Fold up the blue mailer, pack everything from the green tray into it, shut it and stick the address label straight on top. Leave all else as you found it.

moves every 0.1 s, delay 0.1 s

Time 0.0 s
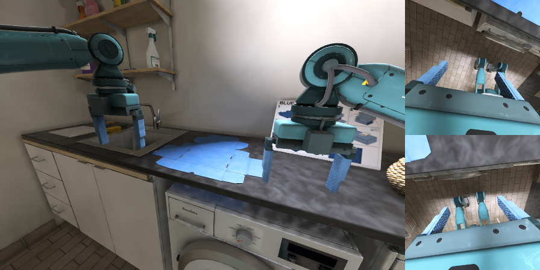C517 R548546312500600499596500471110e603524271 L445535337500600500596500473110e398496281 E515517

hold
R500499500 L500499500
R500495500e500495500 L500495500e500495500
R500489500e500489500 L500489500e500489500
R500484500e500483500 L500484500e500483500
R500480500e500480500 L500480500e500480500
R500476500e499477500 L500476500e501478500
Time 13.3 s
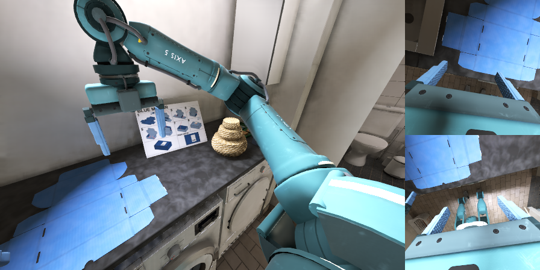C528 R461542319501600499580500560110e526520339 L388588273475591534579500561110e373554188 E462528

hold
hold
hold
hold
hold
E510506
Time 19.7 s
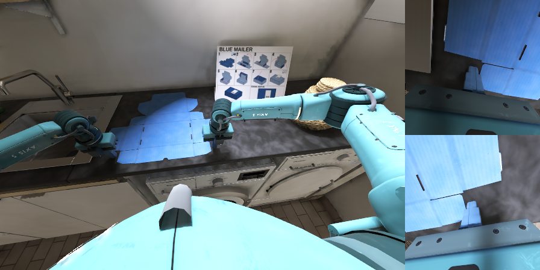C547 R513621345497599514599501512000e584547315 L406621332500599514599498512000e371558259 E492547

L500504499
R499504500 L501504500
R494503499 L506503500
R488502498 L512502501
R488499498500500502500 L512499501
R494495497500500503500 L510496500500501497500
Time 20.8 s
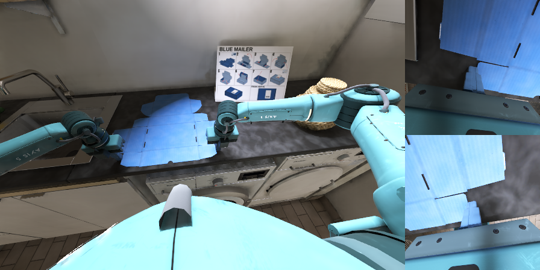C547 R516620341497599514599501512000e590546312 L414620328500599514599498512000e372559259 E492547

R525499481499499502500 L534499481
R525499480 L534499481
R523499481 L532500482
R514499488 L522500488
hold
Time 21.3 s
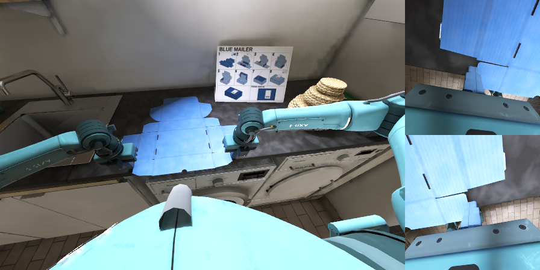C547 R532619330496599514599502512000e604544302 L431620318500599514599499512000e373561261 E492547

R497500498
L505500500
hold
R496498499500500502500 L505498500
R495493499500500503500 L506493500501501496500
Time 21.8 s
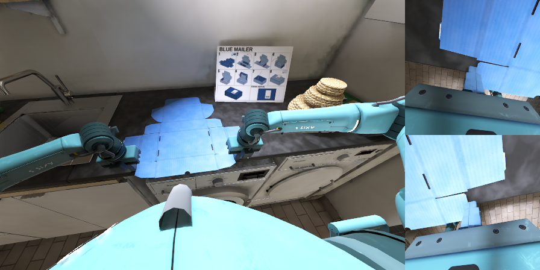C547 R534620329496599513599502512000e606544301 L432620316500599514599498512000e374562262 E492547

R494487499500499505500 L507487501501501494500
R492484498499499506500 L509484501501501493500
R490483498499499507500 L511483501501501493500
R487484498499499507500 L514484501501501493500
R488486498499499507500 L513486501501501494500
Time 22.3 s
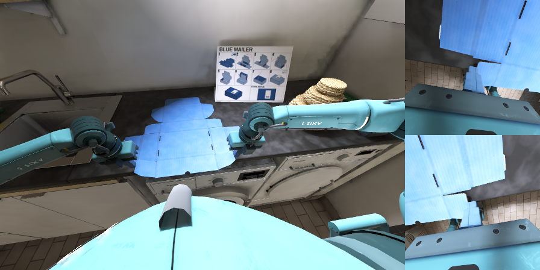C547 R532613329490599513599508513000e608543299 L434614317507599515599491512000e372560261 E492547

R500495500 L501495499
R514507502 L487507498
R519521503 L481521497
R515529502 L485529498
R504524500 L495525500
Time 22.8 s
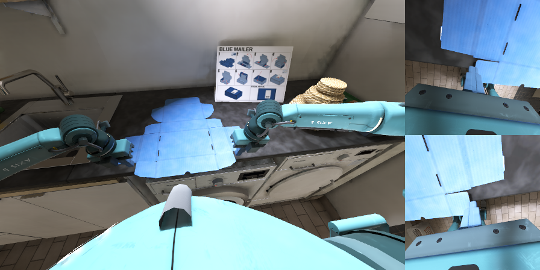C547 R535614329484598512598514513000e612543295 L432614316512598516598486511000e370559256 E492547

R494512499 L505513501
R489503499500500502500 L511503501500500498500
R488498499499500504500 L512498501500500495500
R490492499499500508500 L510492502501500491500
R490486498499499512500 L510486502502501488500
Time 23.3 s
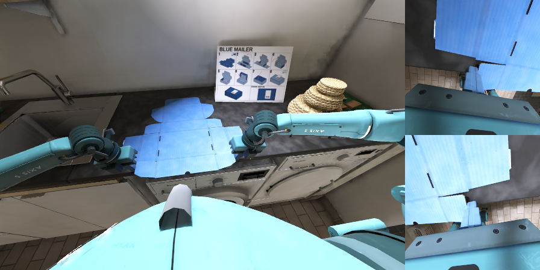C547 R533620329482598511598517513000e611546295 L433621316515598516598484511000e371561256 E492547

R488483497499499511500 L513484501502501489500
R485484497499499507500e501495500 L517484501501501493500
R480485496499499505500e494494508 L521485502501501495500e503498510
R476487496499499504500 L525487503500501496500
R473488496499499503500 L527488504500501497500
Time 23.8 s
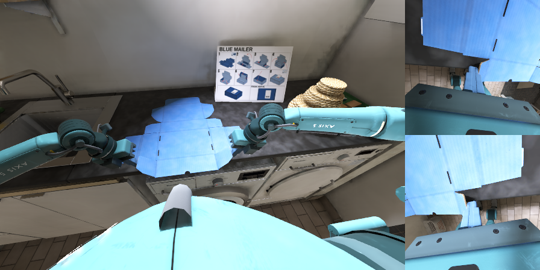C547 R527612328468594510594531513000e613544294 L440613317529594518595469510000e370559255 E492547

R471491496500499503500 L530490504501501497500
R469495496500500504500 L531495505501500496500
R469501496499500504500 L531501504500500496500
R471508496499500503500 L529508504500500497500
R474514496500500503500 L526515504501500498500
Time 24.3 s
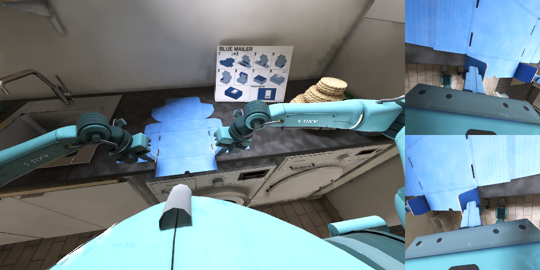C547 R512609326462592509592537514000e605545302 L455609319535592518593463509000e376563265 E492547

R479520497 L521521503
R484523498 L516523502500500499500
R491516499 L509516501
hold
hold
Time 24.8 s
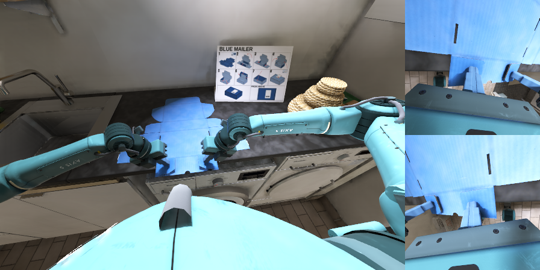C547 R502618325460591509591539514000e597551307 L465618320537591518592461509000e382569270 E492547

hold
hold
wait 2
R501497500 L499498500
R508481504500500499500 L491481501500500501500
R516464510500500497500e513477495 L482463505500500502500
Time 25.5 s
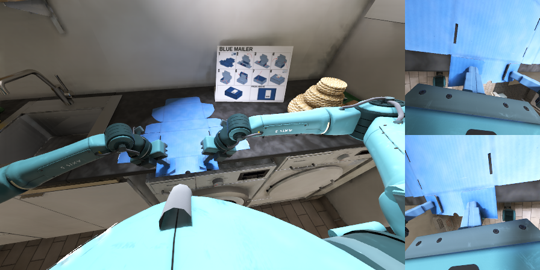C547 R502617325460591509591539514000e597551307 L465618320537591518592461509000e382569270 E492547

R521460521501500494500e509471497 L474459515500500505500
R522468533502500492500 L470467526499500508500
R522483544502501491500 L467482536499499510500
R521495549502501490500 L467494541500499510500
R520502552503501490500 L465502543501499510500
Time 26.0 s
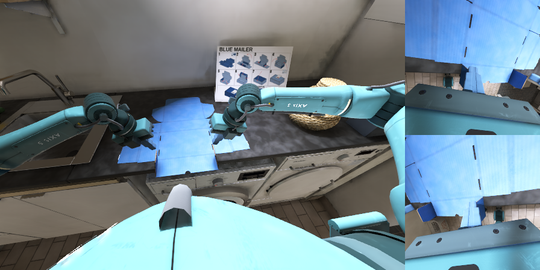C547 R511602335468594511594531514000e600540306 L454603329529594518595469509000e380559273 E492547

R520505552504501491500 L465504544501499510500
R521507552504501491500 L465506545501499510500
R521507552504501491500 L466506545501499510500
R520509552504501491500 L466508545502499510500
R519513550503501492500 L468511543502498509500
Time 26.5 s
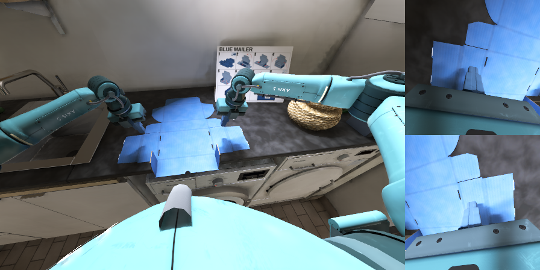C547 R524604365486598516598512513000e592540311 L434605354510598519599488511000e386556282 E492547

R514526538503501494500 L476525532502499507500
R509537523502501496500 L485536520501499504500
R504529510 L493529508501500502500
L498511503501500501500
L500501500
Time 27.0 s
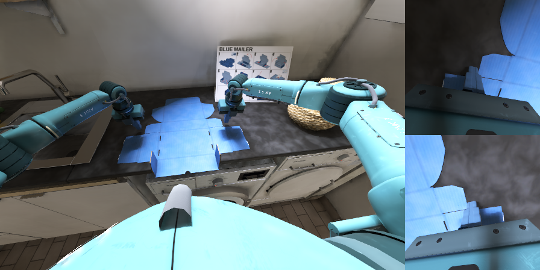C547 R531616381496598519599502512000e582545315 L423617368500598520599498512000e394559288 E492547

R500500499501500500500
hold
hold
R500505500 L500505501
R501511501 L500510502
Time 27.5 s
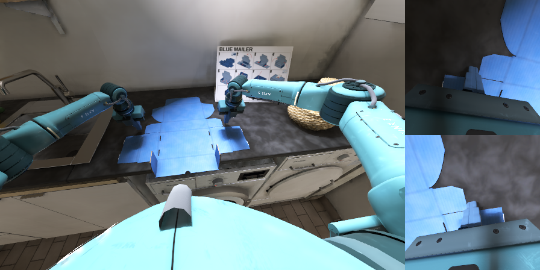C547 R530616381496598520599502512000e582546315 L423617368499598521599498512000e394559288 E492547

R501514501 L501513502
R500512501 L502512502
R494506500 L508507502
R488503499 L512501502
R488499499500500501500e495496502 L511497502500501499500
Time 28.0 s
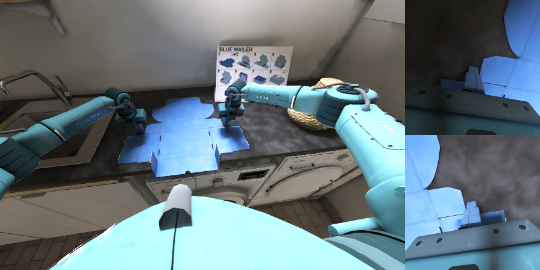C547 R531621382496598521599501512000e581548316 L424622369499598521599498512000e396561289 E492547

R492495499500500502500 L504493501500501498500
R492489499499499505500 L504487501501501496500
R492484499499499506500 L507483501501501495500
R491482498499499506500 L510482501501501494500
R489482498500499506500 L511483501501501494500
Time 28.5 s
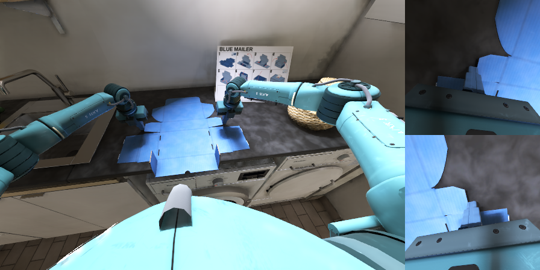C547 R528617381493598520599505512000e581546316 L427617369502598521599495511000e395559289 E492547

R486483498499499507500 L514484501501501493500
R487485498499499507500 L513486501501501494500
R499495500 L501495500500501496500
R513507502 L486507498
R519521503 L480522498
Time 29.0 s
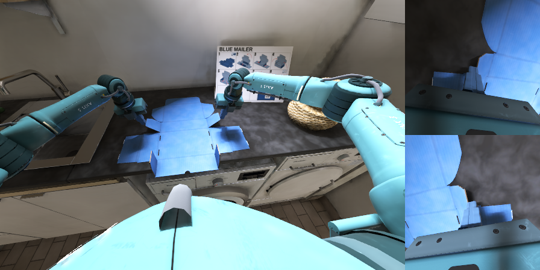C547 R525610381484597519598514513000e583544315 L430610370511597522599487510000e394557289 E492547

R515528502 L484530498
R505524500 L496524500
R495513500 L505512501
R489503499500500502500 L512503502501500498500
R487498498500500504500 L512499501501500496500
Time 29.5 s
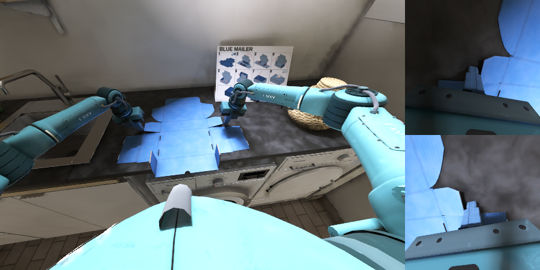C547 R529620381484597519598514513000e585549314 L425620369512597522598486510000e393561287 E492547

R489491498499499508500 L510492501501501492500
R489486498498498512500 L510486501502502488500
R487484498499498511500 L513484501502502489500
R484485497499499508500 L516484501501501493500
R479485496499499505500 L521485502500501495500
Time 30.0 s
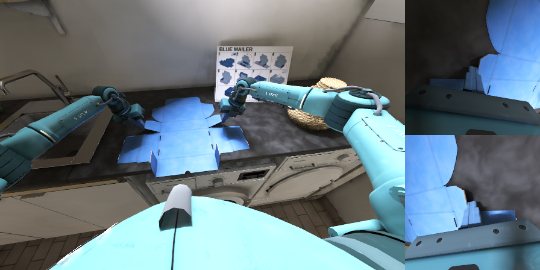C547 R525615381470594517595527514000e587549313 L430616370525594524596472509000e392562285 E492547

R475487496499499503500 L525487503500501496500
R472489496499499503500 L527489504500501497500
R470491496500499503500 L529491504500501497500
R469496496500499504500 L531496504501501496500
R469501496500500504500 L531501504501500496500
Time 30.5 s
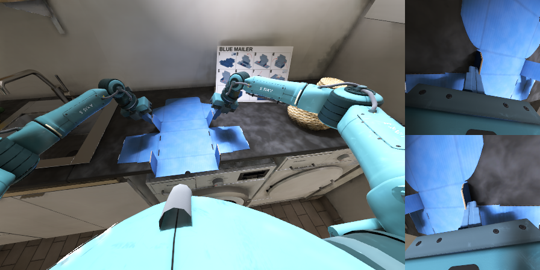C547 R512609379464592516593534515000e582548315 L442609371531592524594466507000e396561289 E492547

R471508496499500503500 L529508504500500497500
R473514496499500502500 L526514504500500498500
R479520497500500502500 L522520503
R484523498 L517523502
R491516499 L509516501
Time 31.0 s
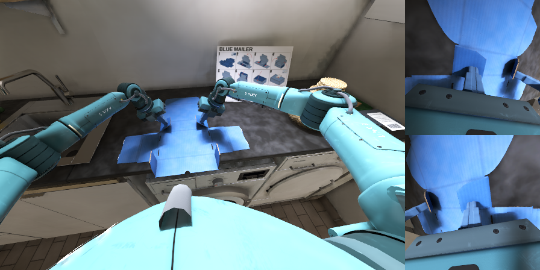C547 R498614378459590515591539515000e574552317 L457614373536590525592462507000e403564292 E492547

hold
L500501500
hold
hold
L500500500
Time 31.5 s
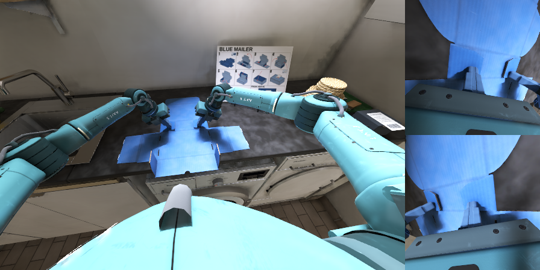C547 R495618377459590516591539515000e572554317 L459618373536590525592462507000e405566293 E492547

hold
R501498500 L499498500
R506486499500500499500e506488501 L495485497
R511472496 L491472493
R511467487499500497500 L493467485499500502500
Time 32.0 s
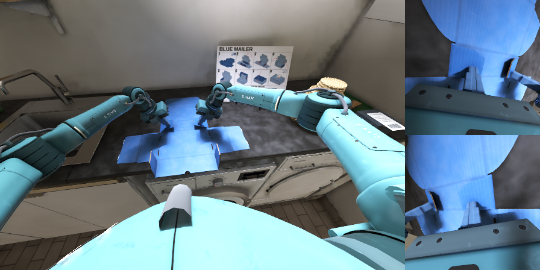C547 R497614377459590516591538515000e573552317 L458615372536590525592462507000e404565292 E492547

R509471477498500495500 L498471476498500504500
R506475471498500494500 L502475470497500505500
R506480470498500493517 L504479466497500505500
R509491478498500490500 L513488460499497502500
R513504487498500487533 L522497455502494498500
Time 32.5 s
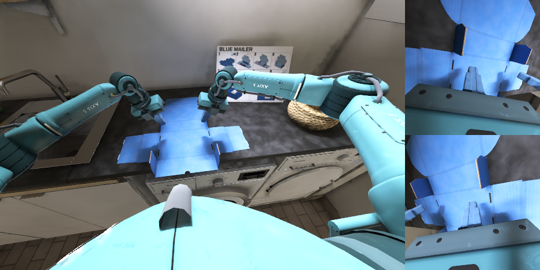C547 R501601365469594513594530514003e581542316 L458601358529593522594468509000e395559289 E492547

R514510492498500486500 L527502452504493496500
R514510494498500486534 L527501452505493495500e488514483
R513511494498501488500 L527501451505493495500
R511512495498501490532 L527503451504493496500
R508512497499500492500 L527508452503494497500
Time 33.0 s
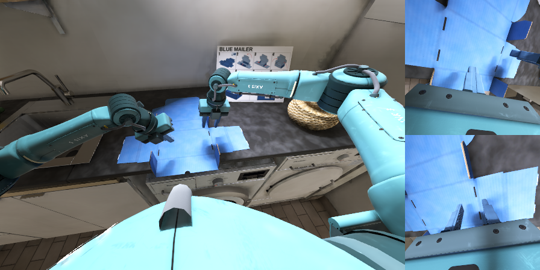C547 R508605361491599510599508512048e578539317 L471600333532588534590460518000e388564281 E492547

R506513498499500494531 L526514453502496498500
R504514498 L526519453502498499500
R502515499500500498530 L525521455501498499500
R500515500500500499500 L526526461501498499500
R499514500 L525532471
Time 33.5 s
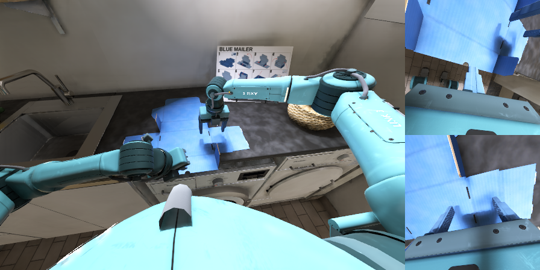C547 R510613360499600509599500512093e575541318 L484609309532586540587457522000e392573279 E492547

R500508500 L522539493
R500503500 L518541513
L510528515500500500500
R500500500 L503510507
hold
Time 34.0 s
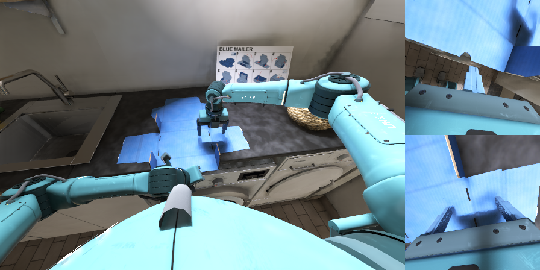C547 R510615360499600509599500512100e574543318 L493625307532586541587457522000e401584278 E492547

hold
hold
hold
R499506500 L499500503
R499512500 L499500506500499500500
R499514500
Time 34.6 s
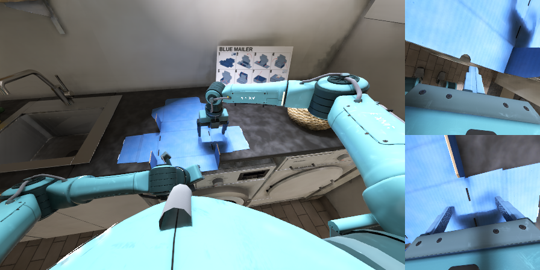C547 R510617360499600509599500512100e574543318 L493625308532586541587457523000e401584278 E492547

R500512501
R500511500
R500512500 L500500501
R500512500 L499501507
L498499512
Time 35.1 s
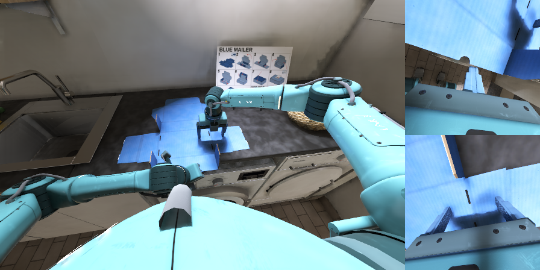C547 R510620360500600509599499512100e573545319 L493625310532585541587457523000e401584279 E492547

L498490511
L499480508500500500500
L499475511
L499475514
L499477519
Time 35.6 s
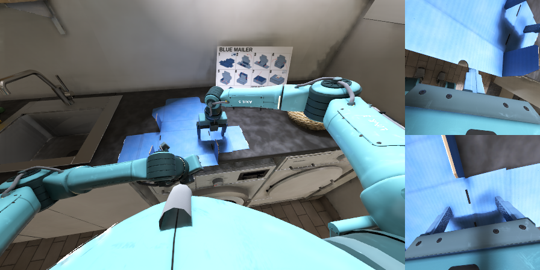C547 R510620361500600509599499511100e573545319 L492618313532586540587457523000e401580282 E492547

L498481523
L498485527
L497489529
L496492529
R500512498500499501500 L496493528
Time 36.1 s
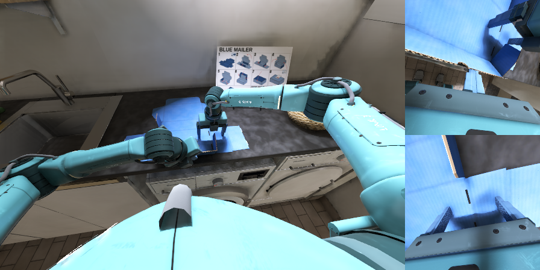C547 R510620361500600510599499511100e573545319 L491609324532586540587457523000e401574287 E492547

R501513499506499502500 L497496520
R501513499513499503500
R501513499517499503500e514500496
R501513498517499503500e513501496
R501514498516499503500e512503496
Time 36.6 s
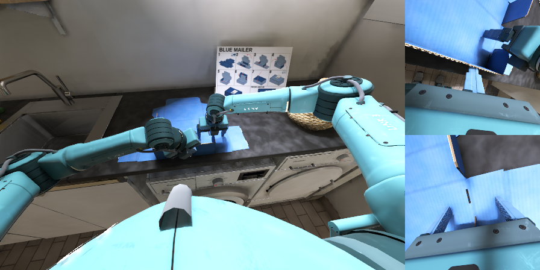C547 R510620361498596527599499511100e577544318 L491608329532586540587457523000e401572288 E492547

R501514498514499503500 L498498502
R501514498508499503500 L489484497500501501500
L478470495499501503500
L468468504498502504500
R500515498500499501500 L464475518497503505500
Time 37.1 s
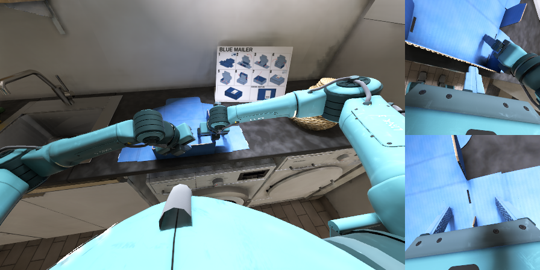C547 R510619361496588547599499511100e581543317 L485599328530587539589459522000e398568288 E492547

L464486534498504506500
L468494543499504506500
L471499548499503506500
R501515498 L471499549499503506500
L471500548500504506500
